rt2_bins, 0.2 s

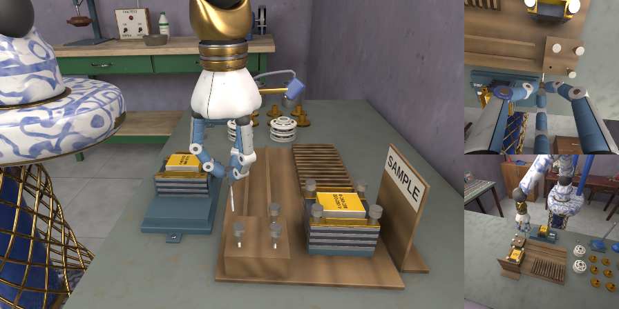R 498 -197 128, 1 1 -100, -39 -92 -1, 11, tips 0 -14 146, 11 7 145, -12 7 145. Base. Camera 541 -579 355, -9 88 -47, 100 8 -3

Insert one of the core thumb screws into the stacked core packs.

0 111 153 140 128 130 128 255 128 128 128 128 128 128 128 128 128 128 128 128
